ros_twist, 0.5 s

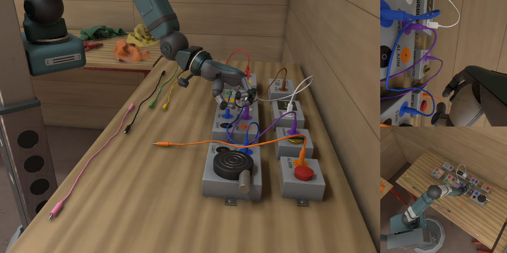R 282 -653 135, -27 -75 -60, 89 -43 15, 6, tips 18 32 106, 18 62 107, 6 43 74. Base. Camera -281 -1176 481, 55 70 -46, 79 -62 0

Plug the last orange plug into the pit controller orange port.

twist: {linear: {x: -0.067, y: 0.098, z: -0.049}, angular: {x: 0.41, y: -0.92, z: -0.56}}
gripper: {position: 0.007}
thumb: {thumb_x: 0.000, thumb_y: 0.000, thumb_z: 0.000}
index: {index_x: -0.002, index_y: -0.001, index_z: 0.000}
middle: {middle_x: 0.000, middle_y: 0.000, middle_z: 0.000}
cmd_vel: {linear: {x: 0.000, y: 0.000}, angular: {z: 0.000}}
